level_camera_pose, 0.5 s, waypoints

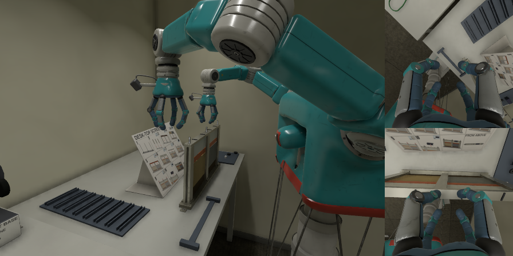R 78 160 1014, -2 100 0, 89 2 45, 45, tips 0 -29 123, 30 0 123, 0 30 123, -30 0 123. L -66 104 576, 0 100 0, -96 0 28, 50, tips 0 32 123, 32 0 123, 0 -32 123, -32 0 123. Base. Camera 477, 1 19 98, 100 -3 0
R519540504498600500589502545045t500500500i500500500m500500500r500500500 L483526394500600500404500528050t500500500i500500500m500500500r500500500 B500500500

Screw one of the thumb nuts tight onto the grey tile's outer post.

R530540549499600500575501567042t500502500i498500500m500498500r502500500
